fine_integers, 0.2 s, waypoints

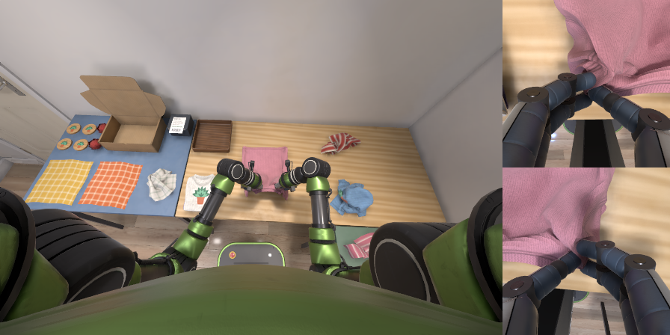R 411 -156 134, 16 -1 -99, 17 -98 3, 0, tips 0 -13 145, 12 -1 144, -12 -1 146. L 408 2 132, 16 0 -99, -17 -98 -3, 0, tips 0 10 143, 12 1 144, -12 0 145. Base. Head 0 63. Camera 95 0 943, 45 0 -89, 0 -100 0
41104,-15596,13410,31001,2713,2494,0,0,-1250,14457,1152,-65,14406,-1152,-62,14604,40831,236,13221,-31024,2742,-2430,0,0,1041,14341,1151,65,14439,-1152,8,14506,0,0,0,6,10989

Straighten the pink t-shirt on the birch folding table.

43104,-15595,15410,30967,2704,2761,87,0,1535,12775,1151,-1838,13381,-1152,-2293,13176,42831,238,15221,-30905,2731,-3220,14,0,-1546,12864,1151,1902,13352,-1152,2016,13284,63,1,0,79,10989
